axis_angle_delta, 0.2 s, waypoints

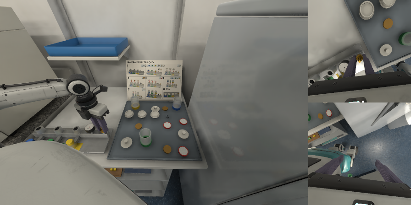R 161 -243 1179, 0 0 -100, 0 -100 0, 128. L 273 431 934, 0 0 -100, 21 -98 0, 25. Base. Head 31 40. Camera 143 44 1374, 65 40 -64, 52 -85 0

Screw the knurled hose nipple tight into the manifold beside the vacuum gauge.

right position: 0.0 0.0 0.0
left position: -0.1 0.0 0.0; rotation: 0.00 0.00 -1.00 25.8; gripper: 0.0
base: 0.0 0.0 0.0
